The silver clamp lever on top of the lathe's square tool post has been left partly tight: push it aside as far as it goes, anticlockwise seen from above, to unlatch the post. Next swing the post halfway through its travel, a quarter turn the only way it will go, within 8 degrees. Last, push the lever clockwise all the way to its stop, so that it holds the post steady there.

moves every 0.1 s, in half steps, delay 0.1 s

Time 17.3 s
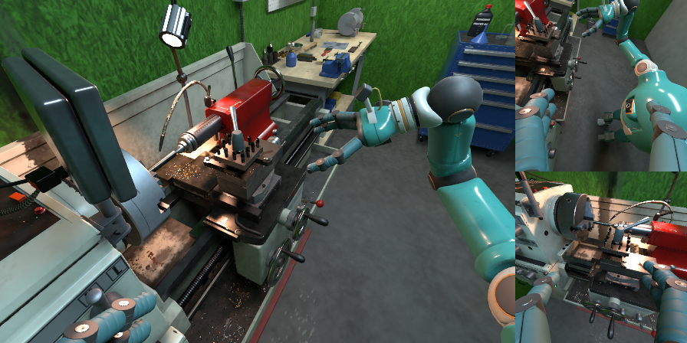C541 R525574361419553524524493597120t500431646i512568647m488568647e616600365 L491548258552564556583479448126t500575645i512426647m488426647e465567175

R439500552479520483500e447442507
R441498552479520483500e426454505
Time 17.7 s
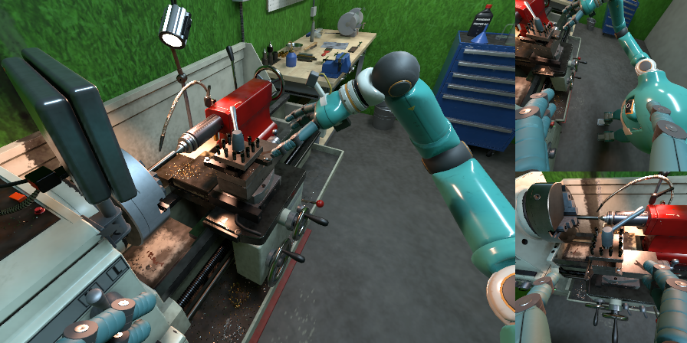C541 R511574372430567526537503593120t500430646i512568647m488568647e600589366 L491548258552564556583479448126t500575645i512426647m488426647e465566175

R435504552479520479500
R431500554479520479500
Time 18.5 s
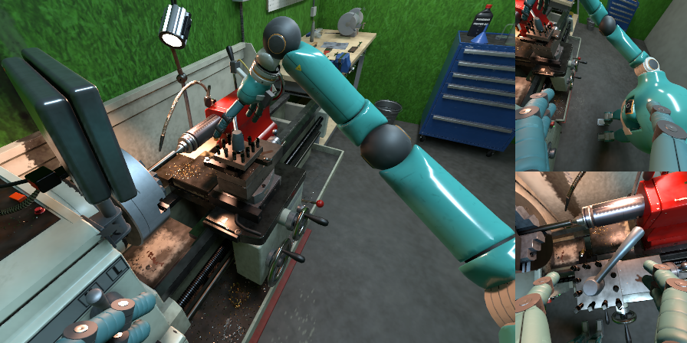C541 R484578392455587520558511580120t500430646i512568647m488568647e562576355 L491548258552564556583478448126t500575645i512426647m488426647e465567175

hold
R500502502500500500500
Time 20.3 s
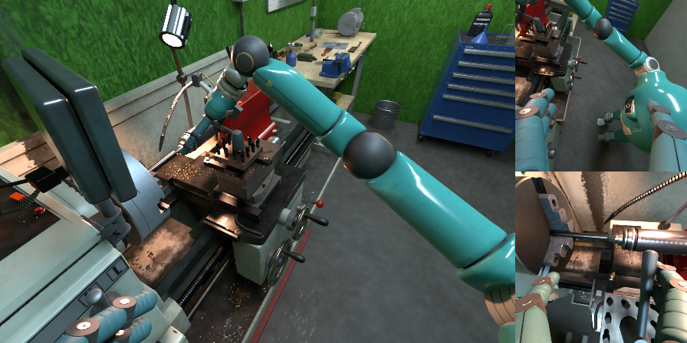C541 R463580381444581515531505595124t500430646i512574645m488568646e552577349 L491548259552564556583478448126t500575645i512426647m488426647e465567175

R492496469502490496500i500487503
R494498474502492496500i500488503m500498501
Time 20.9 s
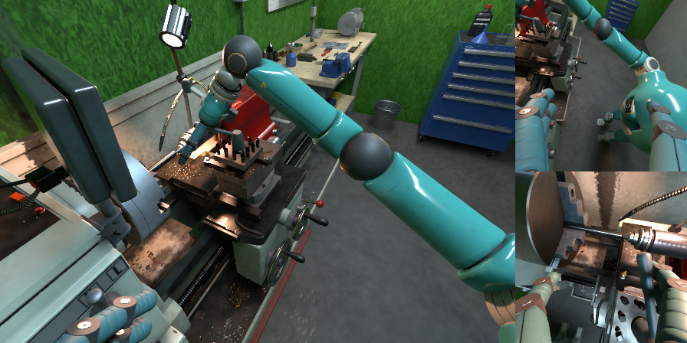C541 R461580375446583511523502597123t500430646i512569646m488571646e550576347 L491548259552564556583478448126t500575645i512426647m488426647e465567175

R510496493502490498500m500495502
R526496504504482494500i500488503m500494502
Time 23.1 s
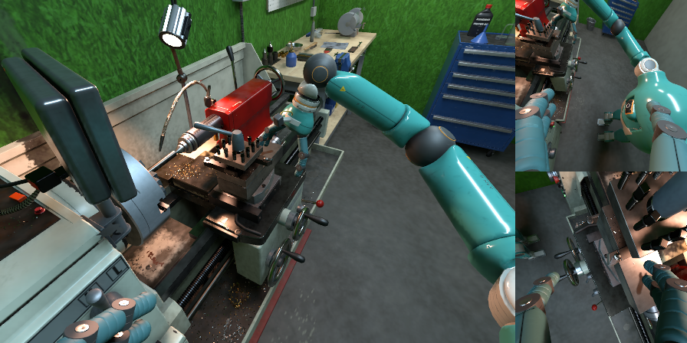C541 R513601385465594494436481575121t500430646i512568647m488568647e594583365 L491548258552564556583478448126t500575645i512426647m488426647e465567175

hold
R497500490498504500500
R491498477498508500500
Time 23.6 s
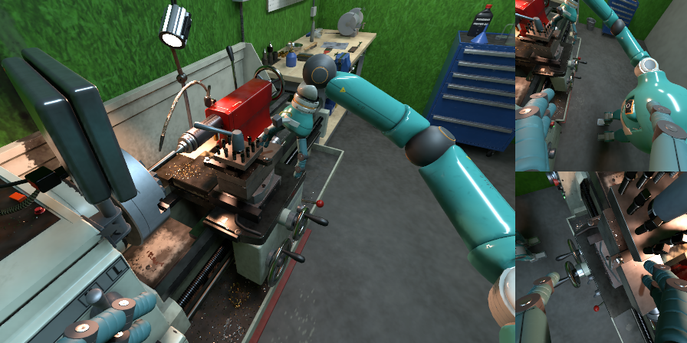C541 R512600382465594494439482577121t500430646i512568647m488568647e594583365 L491548258552564556583478448126t500575645i512426647m488426647e465567175

R490496467494524500500
R487496459494530502500
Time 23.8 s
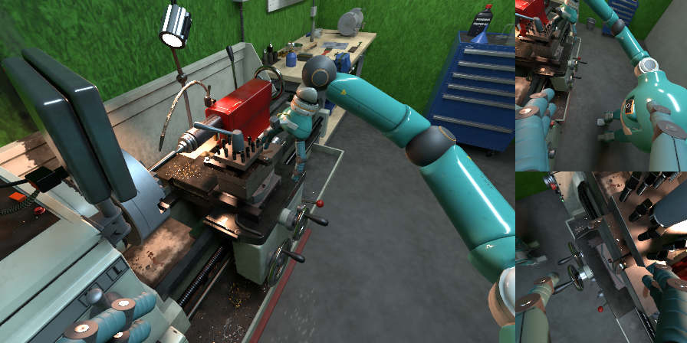C541 R511600380465594495444483581122t500430646i512570646m488568647e594583365 L491548258552564556583478448126t500575645i512426647m488426647e465567175

R485494455494532502500i500494502
R483492455494532502500i500490503
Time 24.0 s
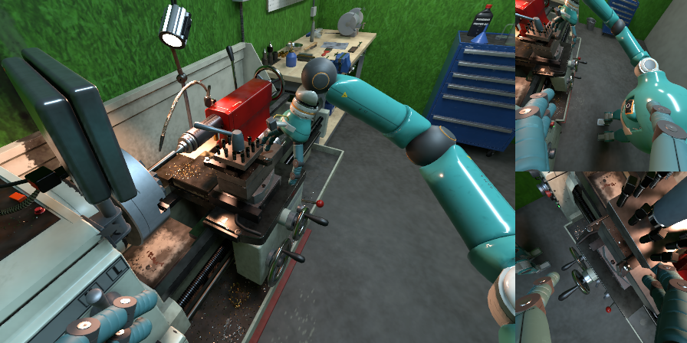C541 R510600377465594498454485588125t500430646i512576644m488568647e595583365 L491548259552564556583478448126t500575645i512426647m488426647e465567175

R481490455494530502500i500485505
R477490452494528502500i500480506
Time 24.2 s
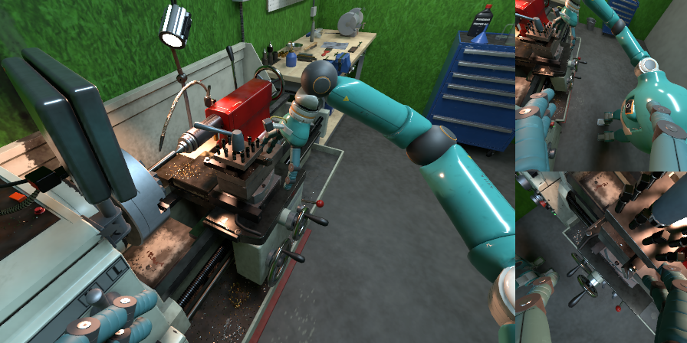C541 R509600373464593501471488595126t500430646i512582641m488568647e594583365 L491548259552565556583478448126t500575645i512426647m488426647e465567175

R475490452494528502500i500475508
R473488452494528502500i500470509
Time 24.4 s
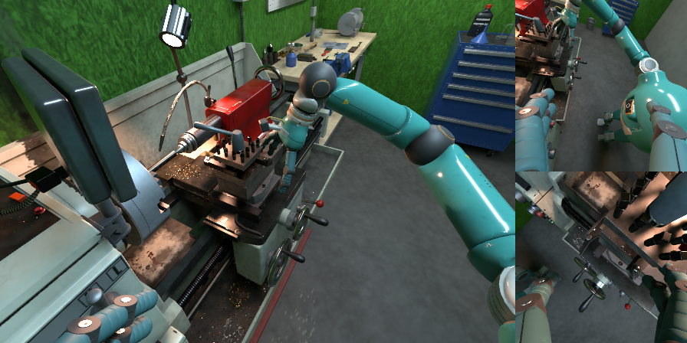C541 R508600371465594502480490598126t500430646i512584640m488568647e593582365 L491548259552565556583478448126t500575645i512426647m488426647e465567175

R469490456496528502500i500469509
R464492460496528502500i500470507
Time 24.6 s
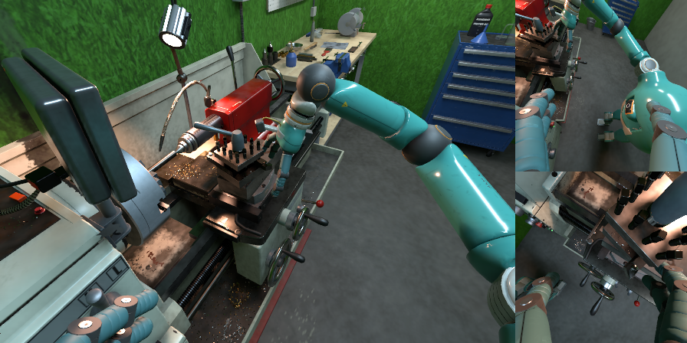C541 R506599367465594504493493600126t500430646i512579642m488568647e591582365 L491548259552565556583479448126t500575645i512426647m488426647e465567175

R460492463494528502500i500472506
R458492465494528502500i500475505
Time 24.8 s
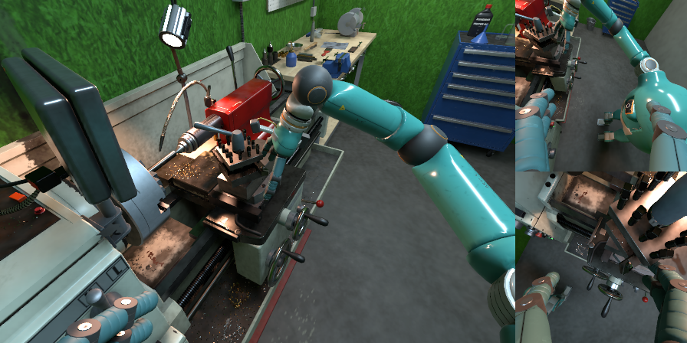C541 R503598364465593507507495600122t500430646i512572645m488568647e588582364 L491548258552565556583479448126t500575645i512426647m488426647e465567175

R454494467494528504500i500477504
R452494471494528504500i500481503
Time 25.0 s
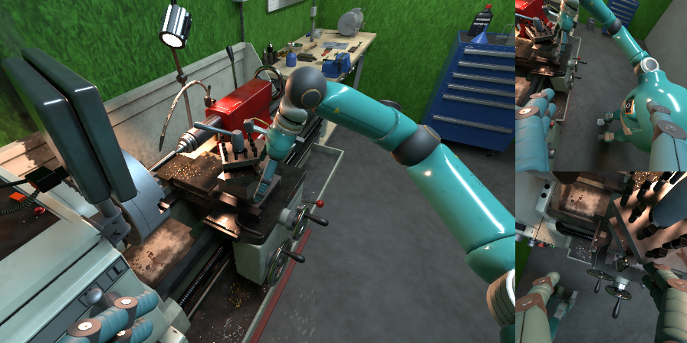C541 R499597360466594510522498597119t500431646i512564647m488568647e581581363 L491548258552565556583479448126t500575645i512426647m488426647e465567175

R451494477494528504500
R451494483494526504500i500486503
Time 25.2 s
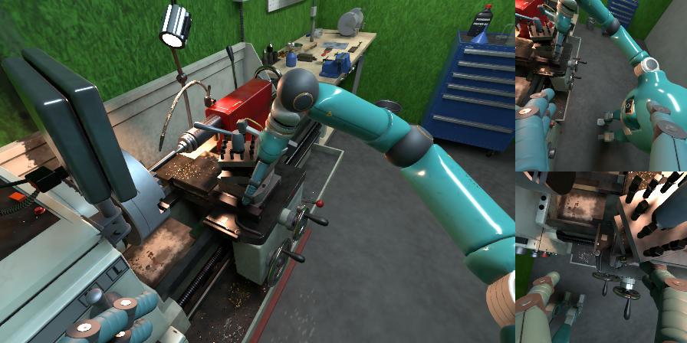C541 R496596359466593512532500595117t500431646i512561648m488568647e579581362 L491548258552564556583479448126t500575645i512426647m488426647e465567175

R459496487496522502500i500489502
R466496492498516502500i500491502
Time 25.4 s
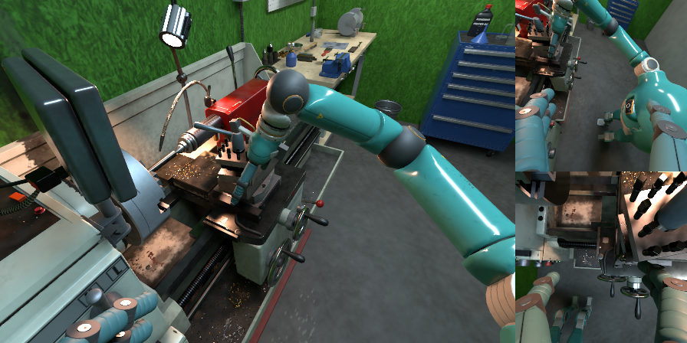C541 R491595357467594514545503589116t500431646i512559649m488568647e572580360 L491548258552564556583479448126t500575645i512426647m488426647e465567175

R472496496498512504500i500495501
R474498496498508504500i500497501
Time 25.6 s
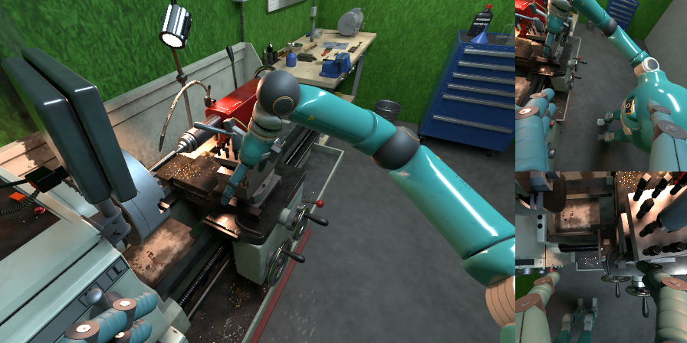C541 R489595356468594515550503587116t500431646i512558649m488568647e570580359 L491548258552564556583479448126t500575645i512426647m488426647e465567175

R484500499i500501500
Ri500501500
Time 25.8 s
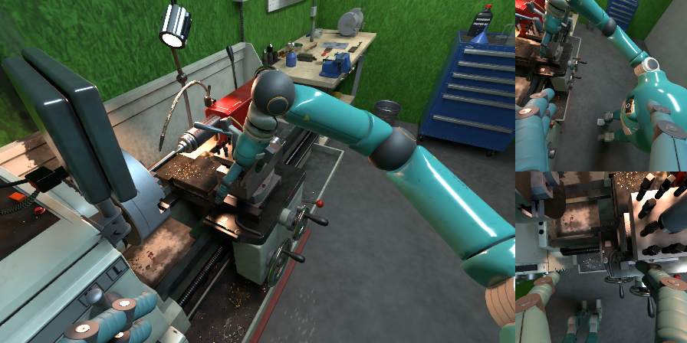C541 R487595355468594515554505584115t500431646i512558649m488568647e568579359 L491548258552564556583479448126t500575645i512426647m488426647e465567175

Ri500501500
Ri500503499
R494498502i500504499
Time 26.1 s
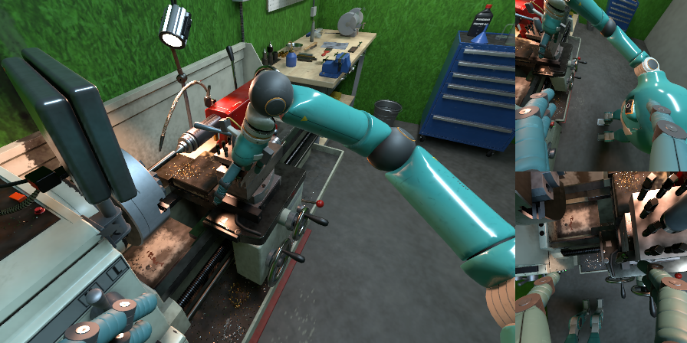C541 R486595355468594515555505584116t500431646i512560649m488568647e568579358 L491548258552564556583479448126t500575645i512426647m488426647e465567175

R502488494502494500500i500505499
R509474483502488500500i500506498e512476499
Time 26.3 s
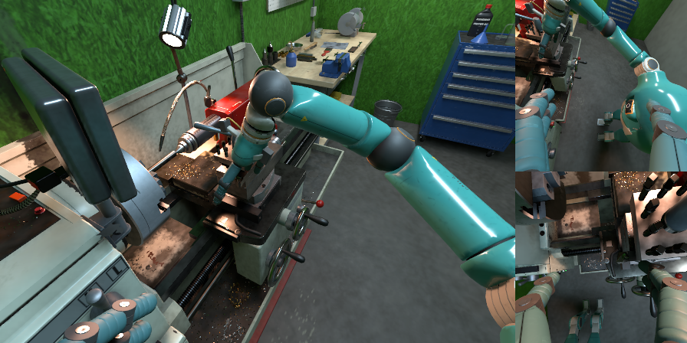C541 R486595355468594515554505584117t500431646i512562648m488568647e568579358 L491548258552564556583479448126t500575645i512426647m488426647e465567175

R506452470502480500500i500505498e508460493
R496434466502474500500e491448481
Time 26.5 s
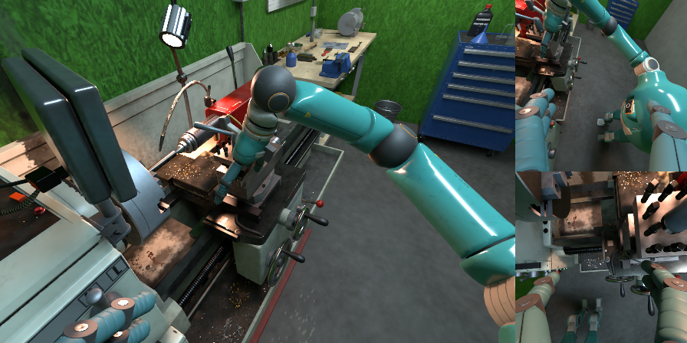C541 R487589351467593514548504588120t500431646i512566647m488568647e569575358 L491548258552564556583478448126t500575645i512426647m488426647e465567175

R471438480504468498500e472452472
R446450501504466500500i500501500e454462465
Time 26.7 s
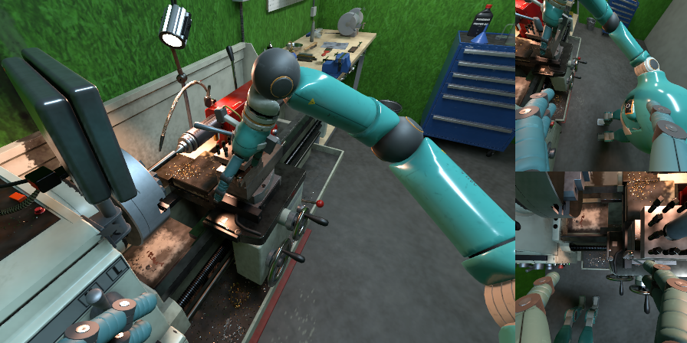C541 R486583349466593512541504591120t500430646i512568646m488568647e568572357 L491548258552564556583479448126t500575645i512426647m488426647e465567175

R430480526504468500500
R425492543506472504500
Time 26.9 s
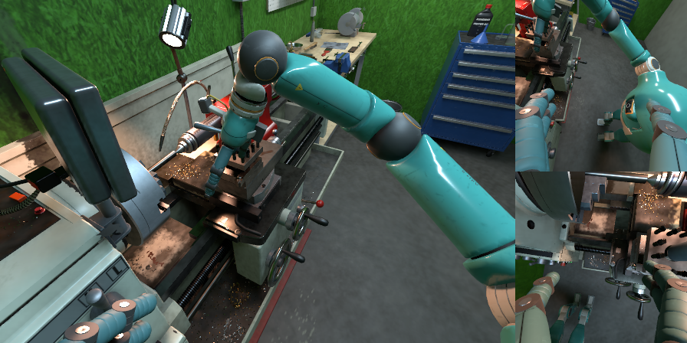C541 R480579350465593508529502596121t500430646i512568646m488568647e563568353 L491549258552564556583478448126t500575645i512426647m488426647e465567175

R430504558507478508500
R440508562507486514500
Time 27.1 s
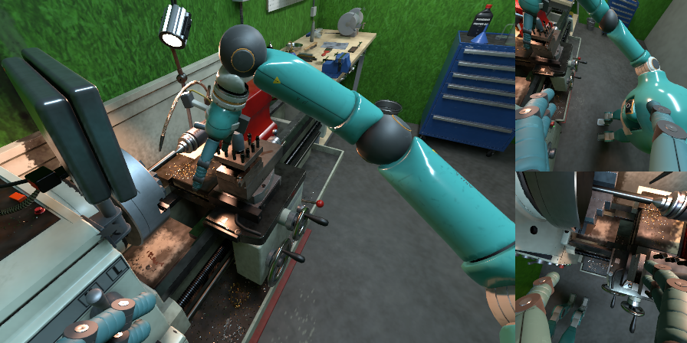C541 R470579356462592506517501599121t500430646i512568646m488568647e555566347 L491549258552564556583478448126t500575645i512426647m488426647e465567175

R457508553507492516500
R471508540505496514500
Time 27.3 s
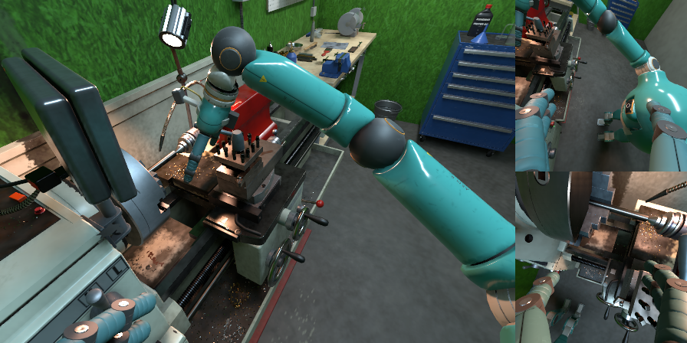C541 R464580362456590506514500599121t500430646i512568646m488568647e552567345 L491548258552564556583478448126t500575645i512426647m488426647e465567175

R487502521
R496500508502500504500
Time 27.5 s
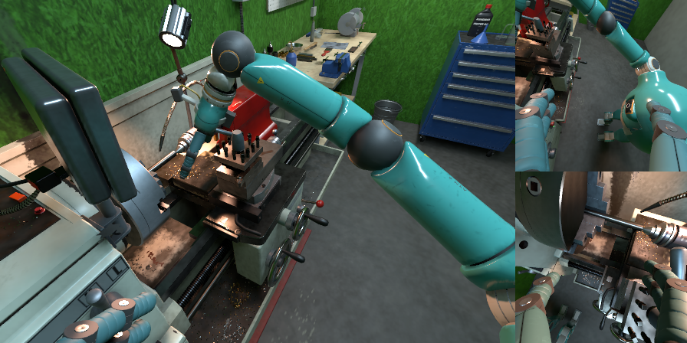C541 R463580365454588507513499599121t500430646i512568646m488568647e552568346 L491548258552564556583478448126t500575645i512426647m488426647e465567175

hold
hold
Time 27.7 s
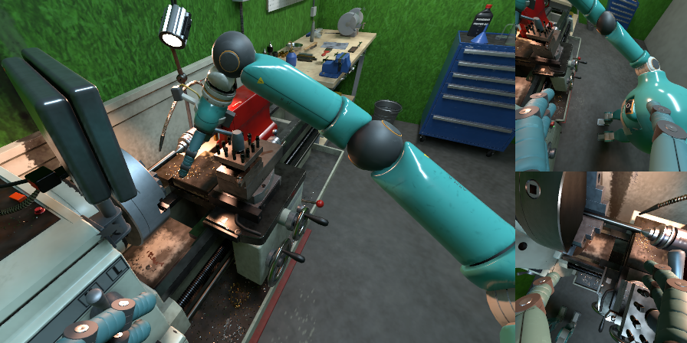C541 R462580365453588507513499599121t500430646i512568646m488568647e552568346 L491548258552564556583479448126t500575645i512426647m488426647e465567175

R497502512500504504500
R495502524500508508500
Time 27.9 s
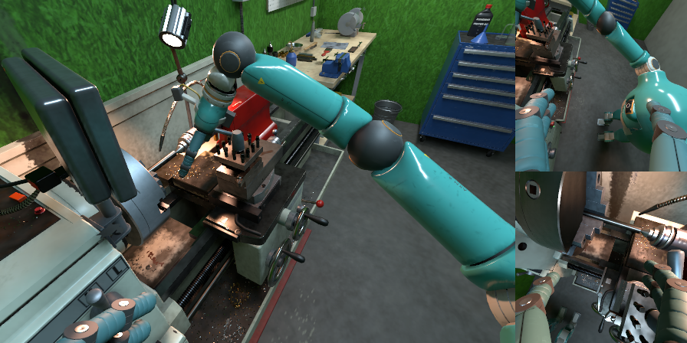C541 R462580366452587508514499599121t500430646i512568646m488568647e553568346 L491548258552564556583478448126t500575645i512426647m488426647e465567175

R496500534499512510500
R498498540497514512500
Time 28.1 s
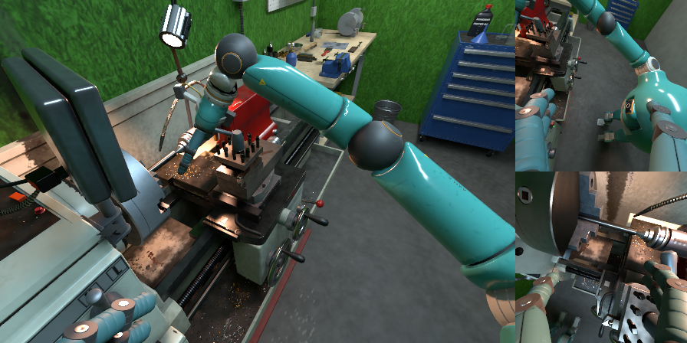C541 R462580368450586509517500599121t500430646i512568647m488568647e553569347 L491548258552564556583478448126t500575645i512426647m488426647e465567175

R503500552497516512500
R510502567497520512500i500504499m500504499
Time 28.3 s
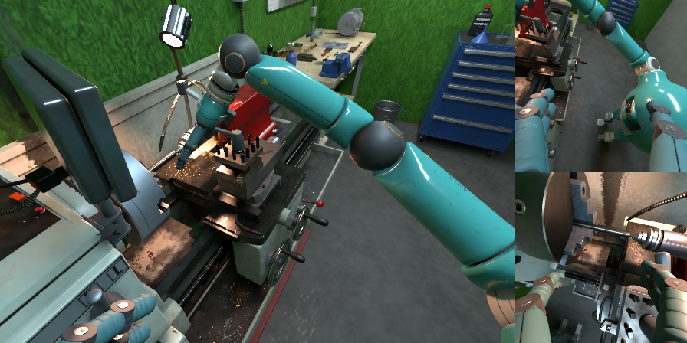C541 R461579373446583511523502597117t500430646i512565647m488563648e554569348 L491548258552564556583479448126t500575645i512426647m488426647e465567175

R518504571497522510500i500504499m500507498
R528506568496520508500m500510498
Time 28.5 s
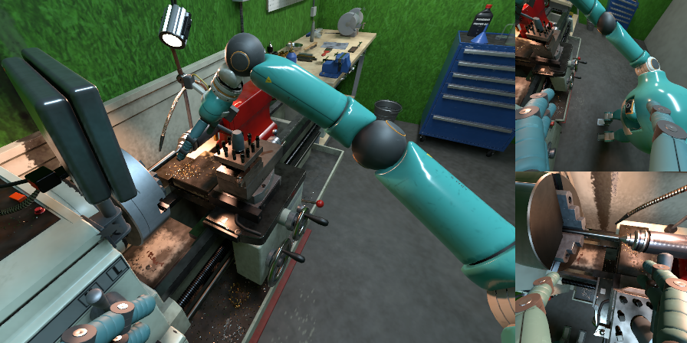C541 R462578377444581514529503596117t500430646i512568647m488560649e555570349 L491548258552564556583479448126t500575645i512426647m488426647e465567175

R536506562494520504500i500500499m500512497
R543504555492522500500i500499500m500514496
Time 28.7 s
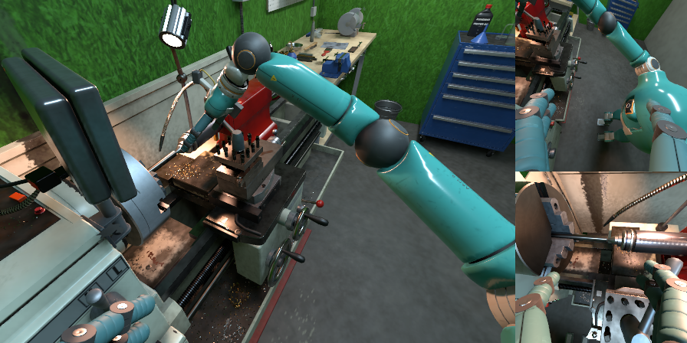C541 R465578384443580518537506593117t500431646i512569646m488560649e559570351 L490549258552564556583478448126t500575645i512426647m488426647e465567175

R547502545492520498500m500515495
R548500535492518496500m500516494
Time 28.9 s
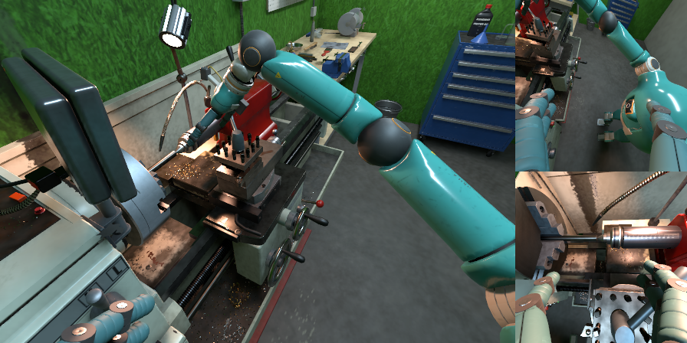C541 R469578388445581519544508590117t500431646i512568646m488561649e561570352 L490549258552564556583478448126t500575645i512426647m488426647e465567175

R542500527492516494500m500516494
R533500518492512496500m500515494
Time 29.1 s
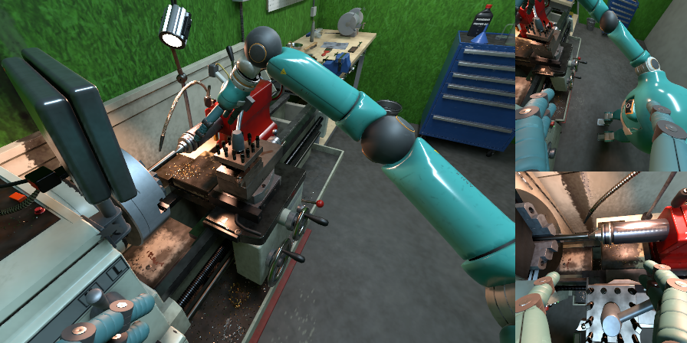C541 R472578390447582520547509588119t500431646i512568646m488565648e561569352 L490548258552564556583478448126t500575645i512426647m488426647e465567175

R523500509494510498500m500508496
R518500503496508496500m500498500
